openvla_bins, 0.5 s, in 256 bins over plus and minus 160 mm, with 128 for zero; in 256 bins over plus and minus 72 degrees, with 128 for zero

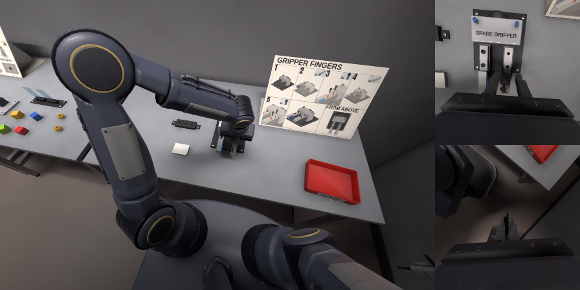R 442 269 357, 1 53 85, 89 -38 23, 4. L 72 -20 660, 5 31 95, 98 18 -11, 36. Base. Head 13 58. Camera 644, 0 -52 -85

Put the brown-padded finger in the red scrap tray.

128 128 128 128 128 128 0 127 132 135 128 129 128 76 128 128 128 128 128
